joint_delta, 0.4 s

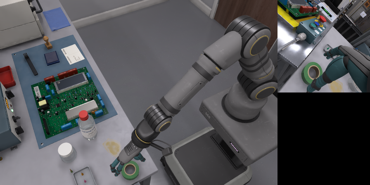R joints 16 25 16 107 -9 12 9, 561 11 59, 0 9 -100, 100 -4 0, 81, tips 13 -10 103, 18 89 104, 3 90 105. Torso joints 537. Camera 660 248 802, -29 -53 -80, -88 47 1

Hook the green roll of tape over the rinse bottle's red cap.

R479539473514489446507500t500500500i500500500
